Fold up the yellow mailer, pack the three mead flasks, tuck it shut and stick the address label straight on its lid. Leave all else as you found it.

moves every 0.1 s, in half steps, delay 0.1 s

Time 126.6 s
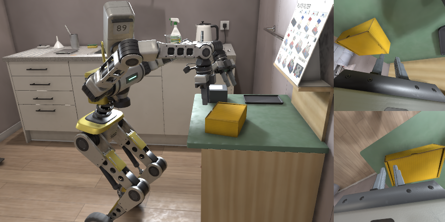C521 R538607533508600497542500591022e464547515 L576605587530578446585503552029e526572680

hold
L489492542502506488500
L476484586503514477500
L469480604503516471500
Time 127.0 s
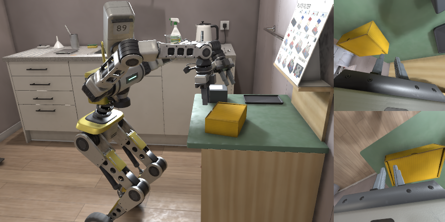C521 R538607533508600497542500591022e465547515 L575604593533577445587497549029e525573684

L467486600504518470500
L466490599505520465500
L463494599506522464500
L458498595505524463500
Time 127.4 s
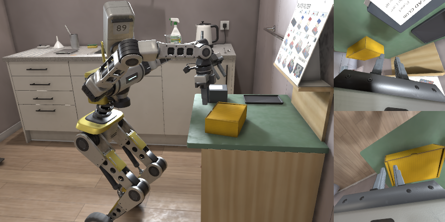C521 R538607533508600497542500591022e464547515 L569601613542570442590477538029e511580706

L455504593505524460500
L450514586507526454500
L447522578508530449500e371572544
L444532565508532449500e369574527
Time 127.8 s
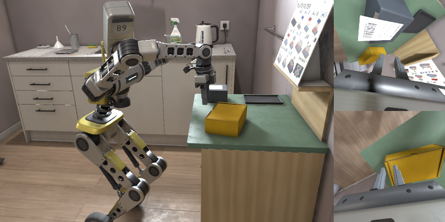C521 R538607533508600497542500591022e464547515 L558603636552555435581444518029e488593722

L442542548508532449500e373574510
L442554530507532447500e383572492
L446560510508530449500e403574480
L467556486506520464500
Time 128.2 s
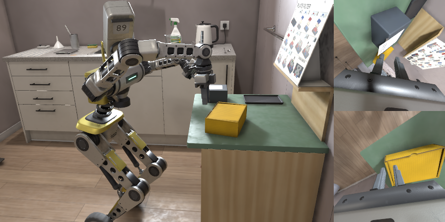C521 R538607533508600497542500591022e464547515 L547611645554538425558419501029e460610725

L492546472504512480500
L502528481502506491500
L502510494
hold
